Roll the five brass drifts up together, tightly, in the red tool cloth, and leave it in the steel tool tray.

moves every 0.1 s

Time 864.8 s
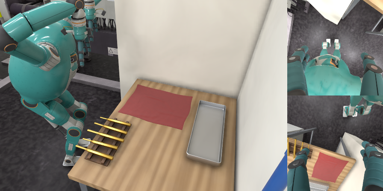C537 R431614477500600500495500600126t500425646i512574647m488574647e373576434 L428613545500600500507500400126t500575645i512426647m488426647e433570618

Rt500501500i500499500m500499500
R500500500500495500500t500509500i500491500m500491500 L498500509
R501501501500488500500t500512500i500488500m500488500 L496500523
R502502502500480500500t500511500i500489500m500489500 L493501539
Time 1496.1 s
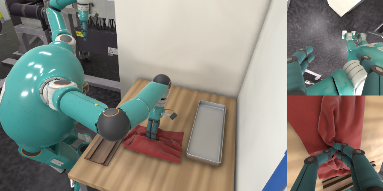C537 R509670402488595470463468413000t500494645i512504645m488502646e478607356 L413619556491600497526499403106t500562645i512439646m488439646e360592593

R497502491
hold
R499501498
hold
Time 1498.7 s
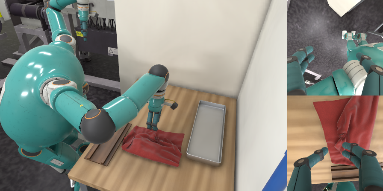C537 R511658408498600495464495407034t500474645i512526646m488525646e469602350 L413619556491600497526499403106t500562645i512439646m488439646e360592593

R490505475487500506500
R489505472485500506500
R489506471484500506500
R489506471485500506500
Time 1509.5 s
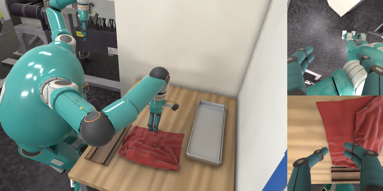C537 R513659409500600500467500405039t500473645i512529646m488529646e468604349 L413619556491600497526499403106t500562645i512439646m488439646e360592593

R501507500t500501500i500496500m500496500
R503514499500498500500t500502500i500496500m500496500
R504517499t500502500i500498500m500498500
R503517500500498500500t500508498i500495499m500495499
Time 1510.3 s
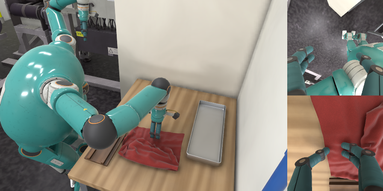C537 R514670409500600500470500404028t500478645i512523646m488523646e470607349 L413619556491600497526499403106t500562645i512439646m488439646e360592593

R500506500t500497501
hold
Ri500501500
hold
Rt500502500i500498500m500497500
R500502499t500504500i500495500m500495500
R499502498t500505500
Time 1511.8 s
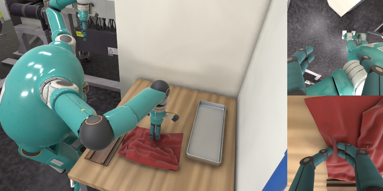C537 R514671407500600500470500405009t500487645i512512647m488513647e468607348 L413619556491600497526499403106t500562645i512439646m488439646e360592593

R499502499t500504500i500495500m500495500
Rt500504500i500495500m500495500
Rt500504501i500495500m500495500
Rt500504501i500494500m500494500
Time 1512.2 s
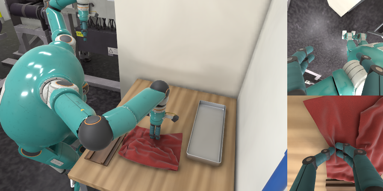C537 R513671406500600500470500405000t500491645i512508647m488509647e467606347 L413619556491600497526499403106t500562645i512439646m488439646e360592593

R500503501t500504501i500494500m500494500
R500503501t500506499i500493499m500494499
Rt500504499i500497499m500497499
Rt500510495i500491496m500491496
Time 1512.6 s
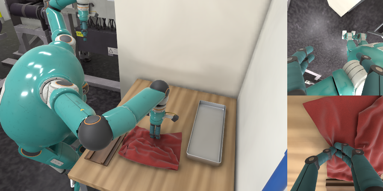C537 R513671406500600500470500405000t500493646i512506648m488507648e467606347 L413619556491600497526499403106t500562645i512439646m488439646e360592593

Rt500519490i500484492m500484492
Rt500526484i500478488m500478488
Rm500479489
Rt500524485
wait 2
R500501500
R499496499
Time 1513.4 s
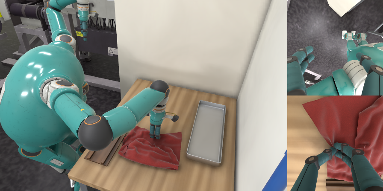C537 R513671406500600500470500405000t500495645i512505647m488506647e467606347 L413619556491600497526499403106t500562645i512439646m488439646e360592593

R499490498
R499485497
R498484496
R497484494
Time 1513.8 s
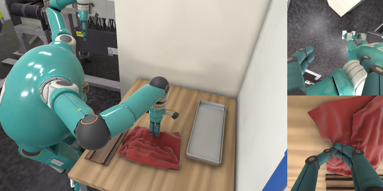C537 R513665405500600500470500404000t500495645i512505647m488505647e465605347 L413619556491600497526499403106t500562645i512439646m488439646e360592593

R496484491501501500500
R495486488
R494487486501501499500
R494489485502502499500
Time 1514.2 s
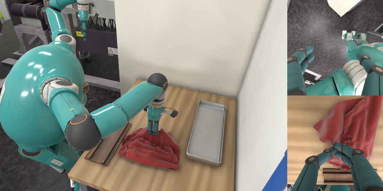C537 R511659400501600502469502405000t500495645i512504647m488505647e459602344 L413619556491600497526499403106t500562645i512439646m488439646e360592593

R493490483502502500500
R493493482502502500500
R493495481503502499500
R492498481503501499500
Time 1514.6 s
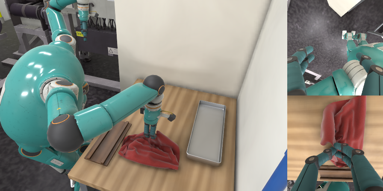C537 R508655392502600505466506406000t500495645i512504647m488505647e449599340 L413619556491600497526499403106t500562645i512439646m488439646e360592593

R492501481503501499500
R492503482
R493505484502501500500
R495507486
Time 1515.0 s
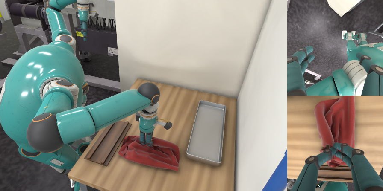C537 R504657385503600509465510407000t500495645i512504647m488505647e440596338 L413619556491600497526499403106t500562645i512439646m488439646e360592593

R495508487501501499500
R496508489
R496508490
R496508491
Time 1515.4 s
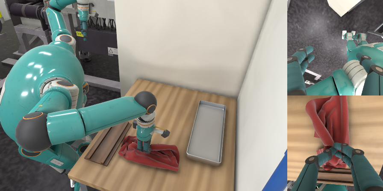C537 R502660379504599510464511407000t500495645i512504647m488505647e434595338 L413619556491600497526499403106t500562645i512439646m488439646e360592593

R497509492
R497509492
R497507493e495503498
R498504496e498502499
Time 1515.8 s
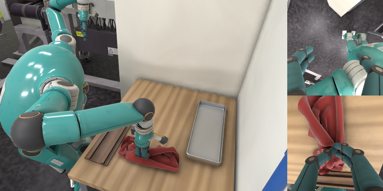C537 R501664376504599510464511407000t500495645i512504647m488505647e432595337 L413619556491600497526499403106t500562645i512439646m488439646e360592593

Re500501500
hold
hold
hold
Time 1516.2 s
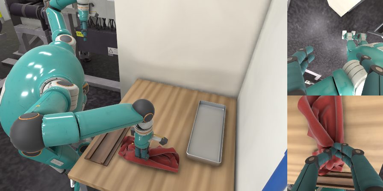C537 R501664376504599510464511407000t500495645i512504647m488505647e432595337 L413619556491600497526499403106t500562645i512439646m488439646e360592593

R498503501497500501500
R497505502494500503500
R498506502493500503500
R498505501494500502500
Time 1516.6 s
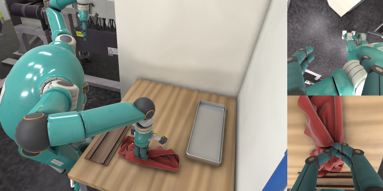C537 R500666376501600503464503407000t500495645i512504647m488505647e435596338 L413619556491600497526499403106t500562645i512439646m488439646e360592593

hold
R499500499499500500500
hold
hold
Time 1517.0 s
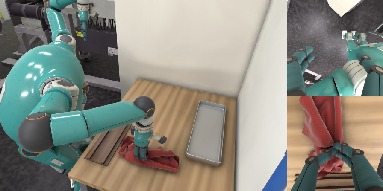C537 R499666376500600500464500407000t500495645i512504647m488505647e436596338 L413619556491600497526499403106t500562645i512439646m488439646e360592593

hold
hold
R500501500
hold
R501502502
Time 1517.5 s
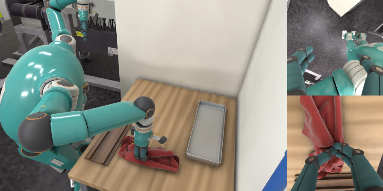C537 R499667376500600500464500407000t500495645i512504647m488505647e436596338 L413619556491600497526499403106t500562645i512439646m488439646e360592593

R503502506
R504501509
R504501511
R504501511
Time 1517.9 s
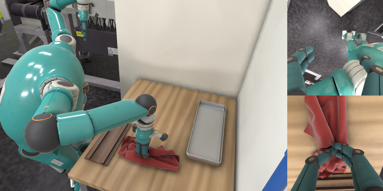C537 R501667380500600500464500407000t500495645i512504647m488505647e439597338 L413619556491600497526499403106t500562645i512439646m488439646e360592593

R505501511
R505502512
R505502512
R505501511
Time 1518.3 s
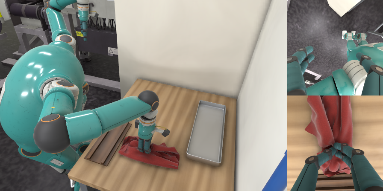C537 R503667385500600500464500407000t500495645i512504647m488505647e444598339 L413619556491600497526499403106t500562645i512439646m488439646e360592593

R505501511
R505502511
R505502511
R505501511
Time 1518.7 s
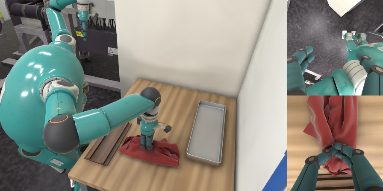C537 R505667390500600500464500407000t500495645i512504647m488505647e449600340 L413619556491600497526499403106t500562645i512439646m488439646e360592593

R505501511
R505502511
R504502511
R503502509
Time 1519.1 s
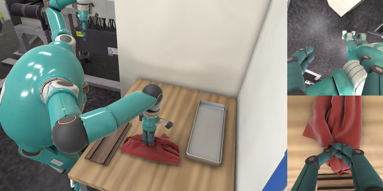C537 R507667394500600500464500407000t500496645i512504647m488505647e453601341 L413619556491600497526499403106t500562645i512439646m488439646e360592593

hold
hold
R501501500
hold
R502500501
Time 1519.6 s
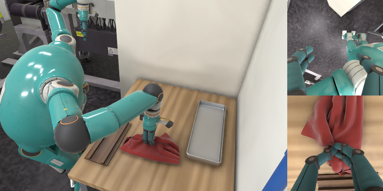C537 R507667395500600500464500407000t500495645i512504647m488505647e454602342 L413619556491600497526499403106t500562645i512439646m488439646e360592593

R503497504
R504495507
R505495509
R505498510
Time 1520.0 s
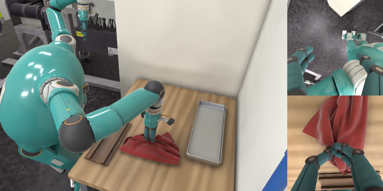C537 R508665397500600500464500407000t500495645i512504647m488505647e457602343 L413619556491600497526499403106t500562645i512439646m488439646e360592593

R504501511
R504502511
R505502510
R504503510
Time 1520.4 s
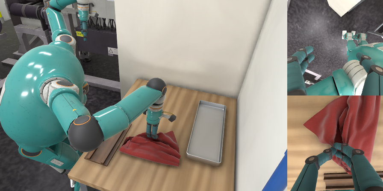C537 R510666402500600500464500407000t500495645i512504647m488505647e462604345 L413619556491600497526499403106t500562645i512439646m488439646e360592593

R504503510
R504504509
R504504509
R503505508
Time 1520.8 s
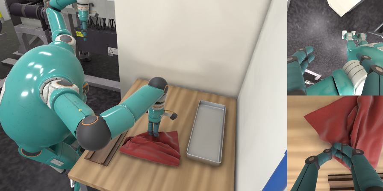C537 R512667407500600500464500407000t500495645i512504647m488505647e466606347 L413619556491600497526499403106t500562645i512439646m488439646e360592593

R503505508
R503505508
R503504507
R502502505
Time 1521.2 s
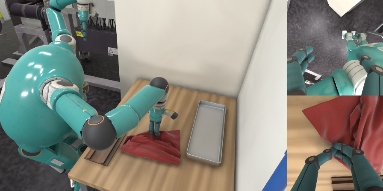C537 R513670410500600500464500407000t500495645i512504647m488505647e470608349 L413619556491600497526499403106t500562645i512439646m488439646e360592593

hold
R501500501
hold
hold
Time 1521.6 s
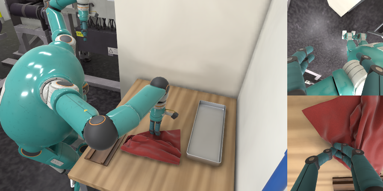C537 R514670410500600500464500407000t500495645i512504647m488505647e470608349 L413619556491600497526499403106t500562645i512439646m488439646e360592593

hold
R500500501t500522487i500482491m500482491
R500500502t500510493i500492495m500492495
R501500503t500493499i500507499m500506499
R501500503t500485500i500514500m500513500
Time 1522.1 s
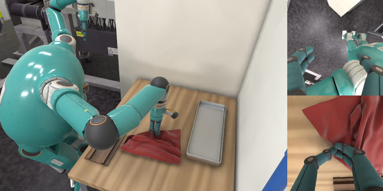C537 R514670411500600500464500407000t500493644i512507646m488508646e470608349 L413619556491600497526499403106t500562645i512439646m488439646e360592593

R501499503t500483501i500516500m500514500
R501499502i500512501
R501499502t500495500i500505500m500505500
R501497502t500499500m500501500
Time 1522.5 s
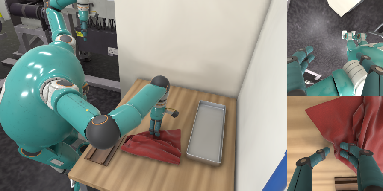C537 R514669412500600500464500407024t500479645i512520646m488520646e471608350 L413619556491600497526499403106t500562645i512439646m488439646e360592593

R500489501t500501500i500499500
R499482499499500501500
R496479491495500502500t500501500
R492481483491500504500
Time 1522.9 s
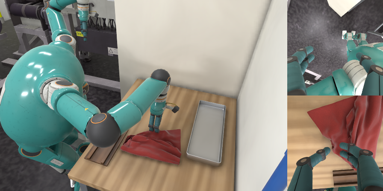C537 R514663411499600497464497407023t500479645i512519646m488519646e472607351 L413619556491600497526499403106t500562645i512439646m488439646e360592593

R490489476487500505500
R488497471485500506500
R487500470484500506500
R487501471484500506500
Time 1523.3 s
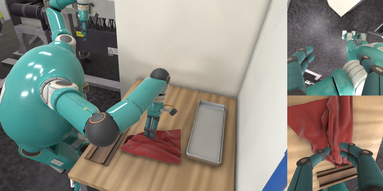C537 R508660396490596473465471411022t500480645i512519646m488519646e471606350 L413619556491600497526499403106t500562645i512439646m488439646e360592593

R489501476487500505500
R493500483491500504500
R496500491495500502500
R499501497498500501500
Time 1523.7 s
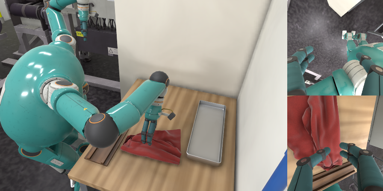C537 R505660390486592462467460415022t500480645i512519646m488519646e471607350 L413619556491600497526499403106t500562645i512439646m488439646e360592593

hold
R500500501
Rt500509500i500511500m500510500
Rt500521492i500515502m500516502
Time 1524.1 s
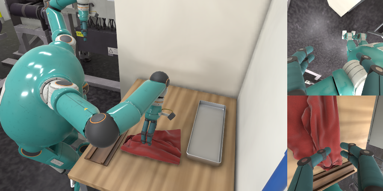C537 R505660390485591462467459415022t500481645i512520646m488520646e471607350 L413619556491600497526499403106t500562645i512439646m488439646e360592593

R500500500t500523490i500517503m500517503
Rt500522488i500518502m500517502
Rt500518489i500518500m500518500
Ri500518499m500518499
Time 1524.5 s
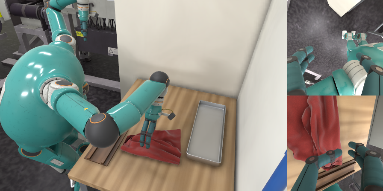C537 R505660390485591462467459415017t500510632i512544649m488544649e471607350 L413619556491600497526499403106t500562645i512439646m488439646e360592593

Ri500518498m500518498
Ri500515498m500514498
Rt500501499i500511499m500511499
Ri500508500m500508500
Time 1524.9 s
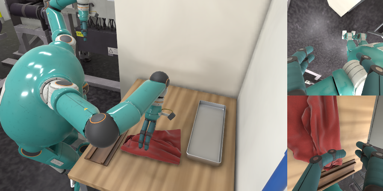C537 R505660390485591462467459415029t500515629i512561647m488561647e471607350 L413619556491600497526499403106t500562645i512439646m488439646e360592593

Rt500500497i500506500m500506500
Rt500500498i500506500m500506500
Rt500499499i500507499m500506499
R499500498i500507499m500506499
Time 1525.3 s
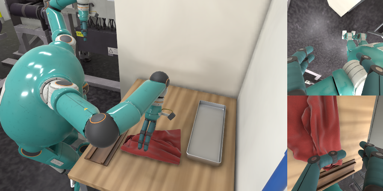C537 R505660390485591462467459415037t500515627i512569647m488568647e471607350 L413619556491600497526499403106t500562645i512439646m488439646e360592593

R494503487i500507499m500506499
R489507477t500500501i500506498m500506499
R487513474i500507498m500505499
R489517478m500506498
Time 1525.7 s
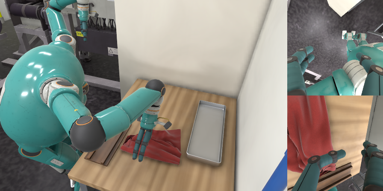C537 R501663382485591462467459415044t500514628i512576645m488575646e463605345 L413619556491600497526499403106t500562645i512439646m488439646e360592593

R494518488
R499518496
R500517500
R500514501m500501500
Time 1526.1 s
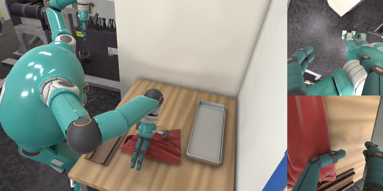C537 R499672378485591462467459415048t500514629i512580644m488579644e460605344 L413619556491600497526499403106t500562645i512439646m488439646e360592593

R500508501
hold
hold
R500500500
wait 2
R500501500
hold
R502502503
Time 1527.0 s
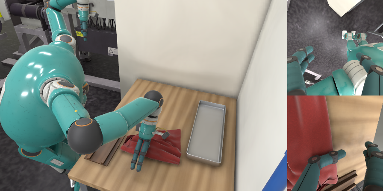C537 R499673379485591462467459415048t500515628i512580644m488580644e461606344 L413619556491600497526499403106t500562645i512439646m488439646e360592593

R504502509
R505501513
R506501514
R506501514
